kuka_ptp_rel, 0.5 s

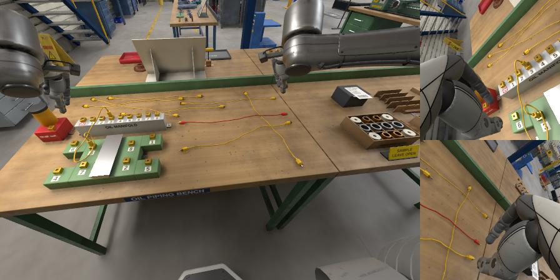R joints 95 79 -86 125 64 -85 72, 624 -343 254, -5 -30 -95, 99 -16 0, 13, tips 15 30 134, 17 71 136, 7 47 80, -11 43 71. L joints 122 79 -122 125 66 -70 77, 618 354 255, -6 31 -95, -98 -18 0, 12, tips 15 -30 134, 16 -71 135, 7 -47 80, -11 -43 71. Torso joints 689. Base. Head -9 46. Camera 133 -18 539, 69 -10 -72, -15 -99 0

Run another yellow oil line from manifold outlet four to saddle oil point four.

R: PTP_REL {A1 -0.26, A2 0.70, A3 0.01, A4 0.17, A5 -0.11, A6 0.54, A7 -0.26}
R: GRIP(12.4)
L: PTP_REL {A1 0.33, A2 -0.40, A3 0.15, A4 0.32, A5 0.21, A6 -0.55, A7 0.43}
L: GRIP(12.6)
SET_base({forward -8.9, left -12.8, turn_left -1.71})
